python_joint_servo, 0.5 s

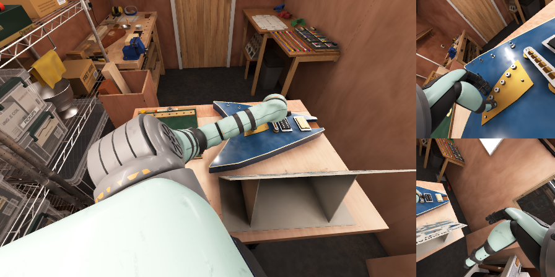R joints 147 41 -86 88 -103 109 -137, 340 38 574, 0 0 -100, 100 0 0, 81, tips 13 -10 103, 18 89 104, 3 90 105. L joints 24 35 -8 87 51 -135 137, 463 451 59, 0 0 -100, -9 -100 0, 20, tips 12 -23 105, 20 -55 105, 5 -56 105. Torso joints 435. Base. Head 60 49. Camera 32 70 605, 32 57 -75, 87 -50 0
right.servo_j([2.566, 0.720, -1.496, 1.539, -1.791, 1.899, -2.397])
right.gripper.move(0.081)
right.move_thumb(0.013, -0.010, 0.103)
right.move_index(0.018, 0.089, 0.104)
right.move_middle(0.003, 0.090, 0.105)
left.servo_j([0.416, 0.611, -0.144, 1.520, 0.885, -2.365, 2.395])
left.gripper.move(0.020)
left.move_thumb(0.012, -0.023, 0.105)
left.move_index(0.020, -0.055, 0.105)
left.move_middle(0.005, -0.056, 0.105)
torso.move(0.435)
base.move(0.000, 0.000, 0.000)
head.move(1.052, 0.850)

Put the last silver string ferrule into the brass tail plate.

right.servo_j([2.568, 0.719, -1.496, 1.537, -1.790, 1.900, -2.397])
left.servo_j([0.392, 0.622, -0.059, 1.615, 0.968, -2.501, 2.413])
left.move_thumb(0.012, -0.022, 0.105)
left.move_index(0.020, -0.056, 0.105)
head.move(1.049, 0.849)
